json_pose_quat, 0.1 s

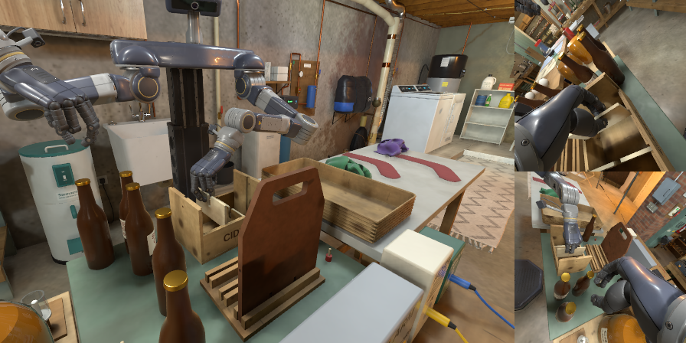R 430 -392 333, -14 10 -98, 57 82 0, 20, tips 15 29 125, 24 65 126, 6 64 125, -10 40 66, -22 39 59. L 410 -130 132, 3 -3 -100, -20 98 -4, 1, tips 15 -39 124, 24 -55 125, 6 -55 125, -10 -43 56, -22 -42 51. Base. Camera 1034 -359 463, -78 51 -36, 53 85 3
{"right": {"position": [0.430, -0.392, 0.333], "rotation": [0.083, -0.299, -0.950, -0.026], "gripper": 0.020, "thumb": [0.015, 0.029, 0.125], "index": [0.024, 0.065, 0.126], "middle": [0.006, 0.064, 0.125], "ring": [-0.010, 0.040, 0.066], "little": [-0.022, 0.039, 0.059]}, "left": {"position": [0.410, -0.130, 0.132], "rotation": [0.015, -0.101, 0.995, -0.017], "gripper": 0.001, "thumb": [0.015, -0.039, 0.124], "index": [0.024, -0.055, 0.125], "middle": [0.006, -0.055, 0.125], "ring": [-0.010, -0.043, 0.056], "little": [-0.022, -0.042, 0.051]}, "base": [0.000, 0.000, 0.000]}

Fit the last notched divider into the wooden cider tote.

{"right": {"thumb": [0.015, 0.029, 0.124]}, "left": {"position": [0.409, -0.130, 0.118], "gripper": 0.000, "thumb": [0.016, -0.055, 0.118], "index": [0.022, -0.046, 0.122], "middle": [0.005, -0.048, 0.122], "ring": [-0.011, -0.042, 0.056], "little": [-0.021, -0.041, 0.052]}}
